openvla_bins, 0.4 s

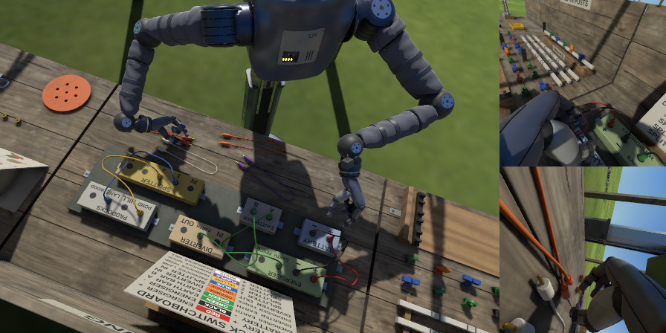R -265 -111 1181, 67 63 39, 49 -77 41, 16, tips 15 25 125, 15 69 125, 7 43 74, -10 40 66, -21 39 60. L 265 158 915, -53 77 36, -77 -61 19, 16, tips 15 -25 124, 15 -69 125, 7 -43 74, -10 -40 66, -22 -39 60. Base. Camera 1081, 9 -43 -90

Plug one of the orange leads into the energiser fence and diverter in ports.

124 138 144 124 134 130 44 128 128 128 128 128 128 128 128 128 128 128 128 128 128 128 128 128 128 128 128 128 44 128 128 128 128 128 128 128 128 128 128 128 128 128 128 128 128 128 128
